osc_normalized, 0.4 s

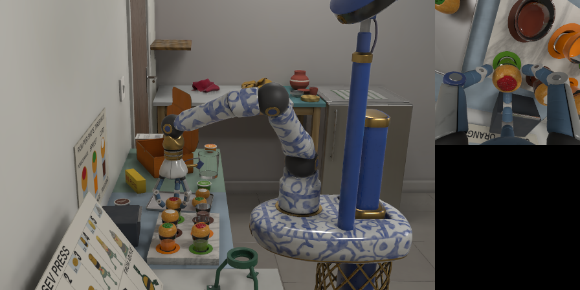R 485 76 88, 0 0 -100, 18 98 0, 58, tips 0 -37 147, 32 18 146, -32 18 146. Base. Camera 418 1578 747, -5 -95 -30, -100 4 1

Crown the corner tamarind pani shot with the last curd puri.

[-0.053, -0.120, 0.192, 0.000, -0.001, -0.063, 0.08, 0.000, -0.024, 0.000, 0.024, 0.011, 0.000, -0.018, 0.011, 0.000, 0.000, 0.000, 0.000]
